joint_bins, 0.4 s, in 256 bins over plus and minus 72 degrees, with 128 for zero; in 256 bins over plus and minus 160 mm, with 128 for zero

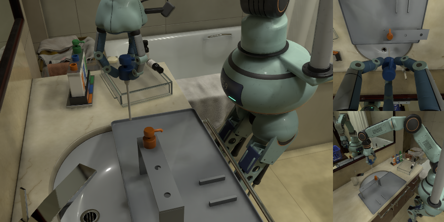R joints -30 27 74 -3 73 -23, 487 276 1110, 0 0 -100, 59 81 0, 26, tips 0 -20 146, 18 11 146, -18 11 146. Torso joints 289. Base. Camera 604 863 1413, -27 -78 -57, -94 33 -1

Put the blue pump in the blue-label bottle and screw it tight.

148 120 142 130 122 117 20 128 128 128 128 128 128 128 128 128 128 128 128 128
